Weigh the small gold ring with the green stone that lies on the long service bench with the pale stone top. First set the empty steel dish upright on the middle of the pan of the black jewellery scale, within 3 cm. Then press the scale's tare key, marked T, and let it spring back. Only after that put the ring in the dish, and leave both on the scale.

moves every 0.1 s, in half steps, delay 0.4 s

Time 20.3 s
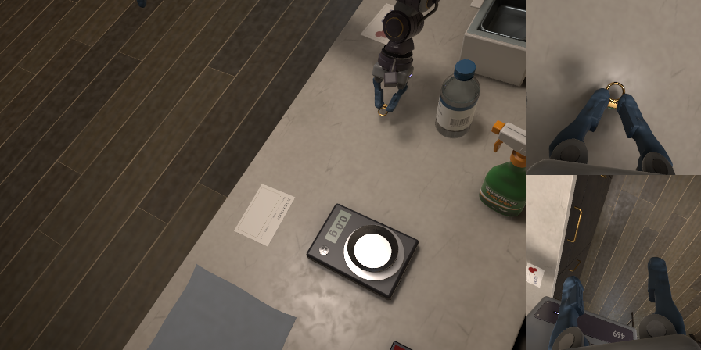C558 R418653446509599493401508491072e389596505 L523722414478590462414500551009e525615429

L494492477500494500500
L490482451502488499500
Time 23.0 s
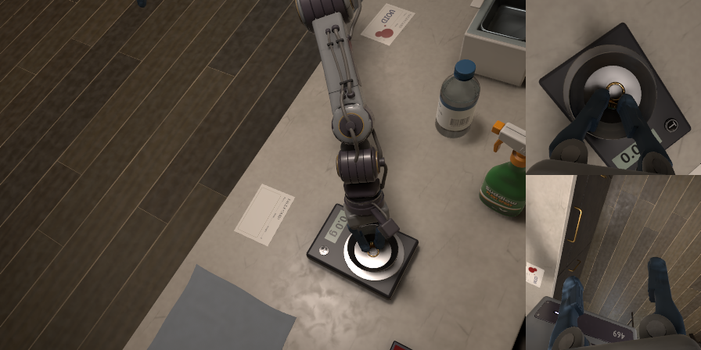C558 R418653446509599493401508491072e389596505 L509722333506590456401500485009e498641410

hold
hold
L500496500500500500523
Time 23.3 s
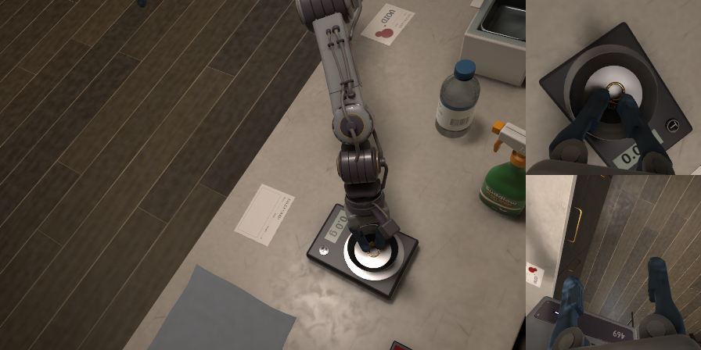C558 R418653446509599493401508491072e389596505 L509722333506590456401500485009e498641410

L501478502
L500452506500500500540
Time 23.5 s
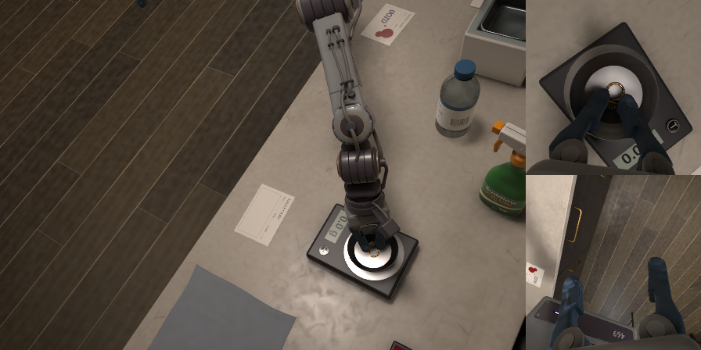C558 R418653446509599493401508491072e389596505 L509722333506590456401500485011e498641410

L495424523499500498540
L491406543502500499534
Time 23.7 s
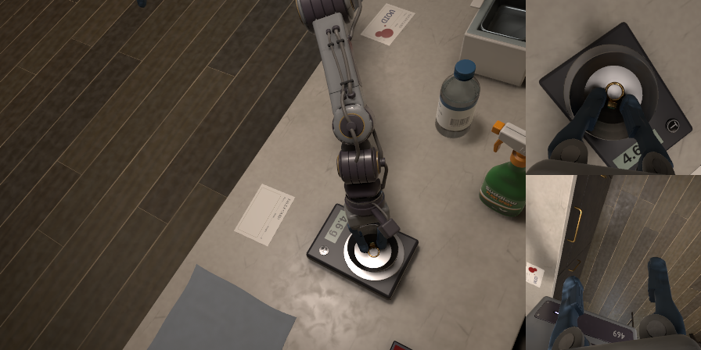C558 R418653446509599493401508491072e389596505 L509722333506590456401500485016e498641410

L490402564
L490406577502500499500
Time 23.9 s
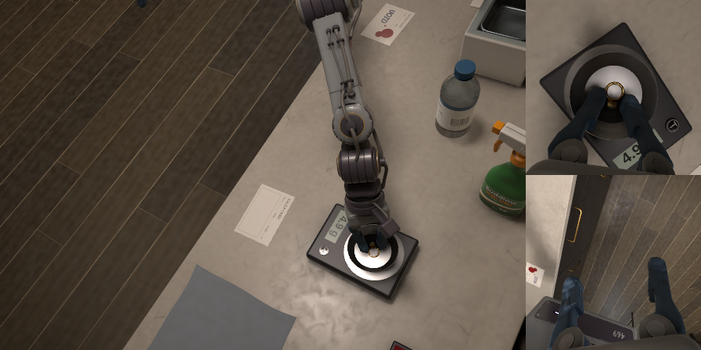C558 R418653446509599493401508491072e389596505 L509721333506590456401500485019e498640410

L492424572
L492442559
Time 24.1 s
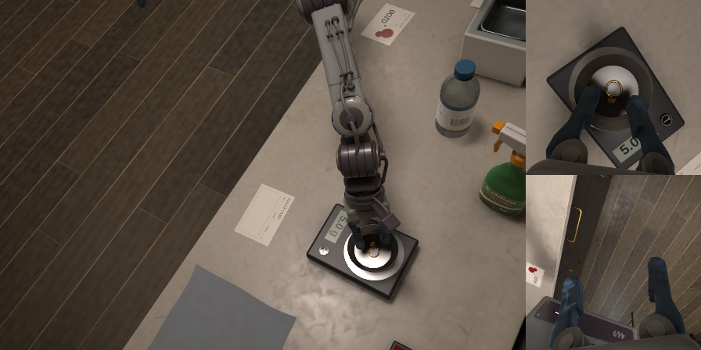C558 R418653446509599493401508491072e389596505 L509716334506590456401500485034e498636412

L496464539
hold
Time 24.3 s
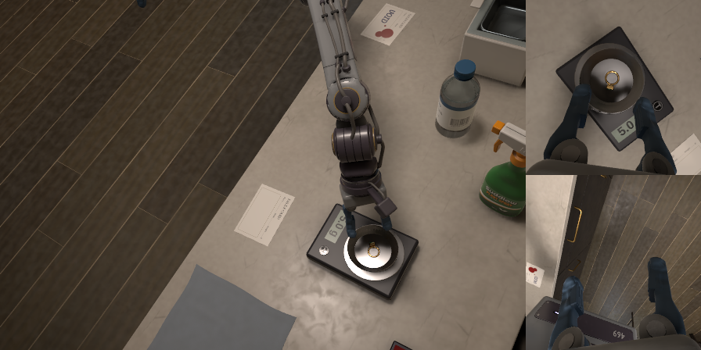C558 R418653446509599493401508491072e389596505 L508708338506590456401500485052e497627415

L499492509
hold
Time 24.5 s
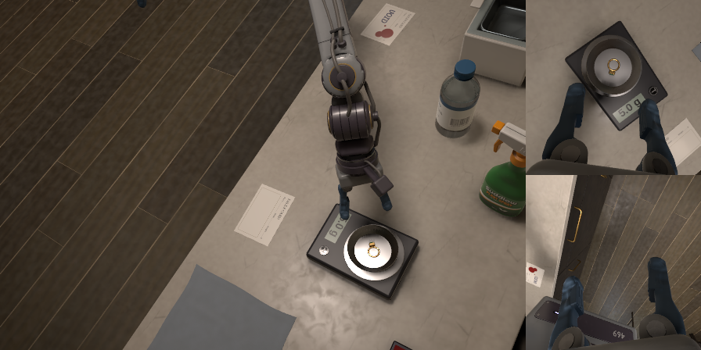C558 R418653446509599493401508491072e389596505 L507701344507589456401500485060e496618420

hold
hold
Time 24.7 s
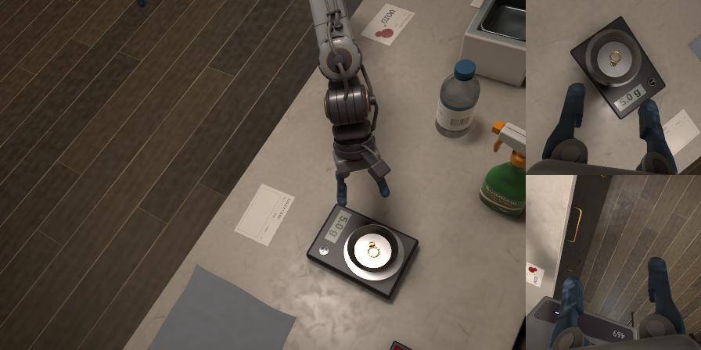C558 R418653446509599493401508491072e389596505 L506698348507590456401500485060e495613423

hold
hold
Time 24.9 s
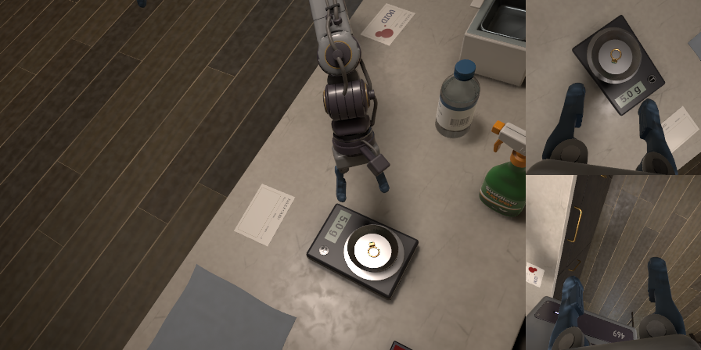C558 R418653446509599493401508491072e389596505 L506697349507590456401500485060e495612423

hold
hold
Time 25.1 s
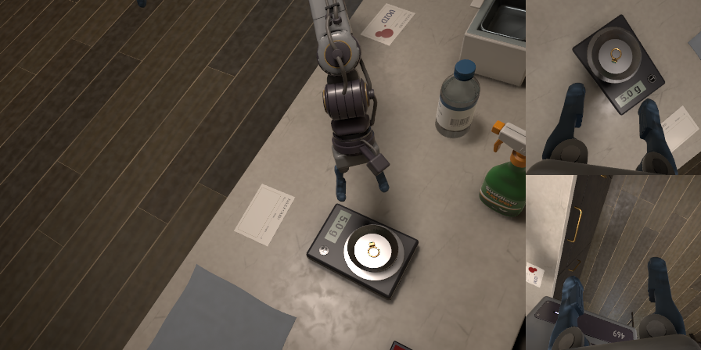C558 R418653446509599493401508491072e389596505 L506697349507590456401500485060e495612424

hold
hold
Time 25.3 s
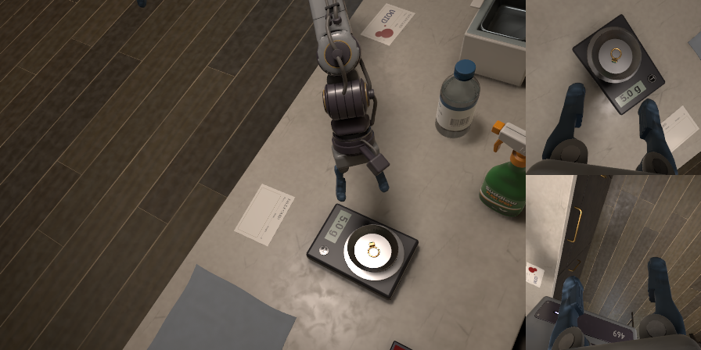C558 R418653446509599493401508491072e389596505 L506697349507590456401500485060e495612424

hold
hold
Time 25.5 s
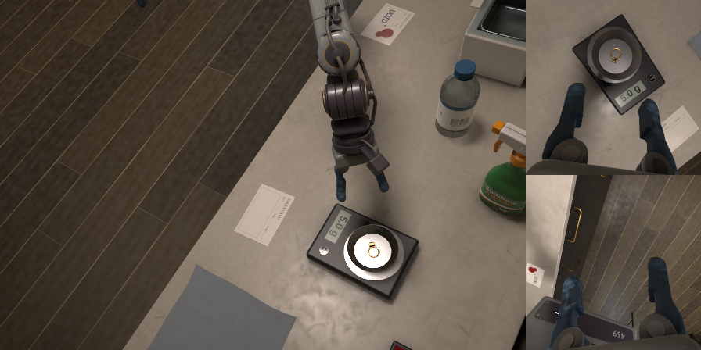C558 R418653446509599493401508491072e389596505 L506697349507590456401500485060e495612424

hold
hold
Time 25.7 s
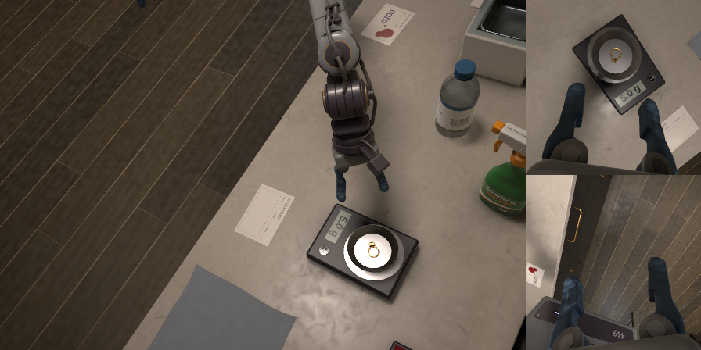C558 R418653446509599493401508491072e389596505 L506697349507590456401500485060e495612424

done
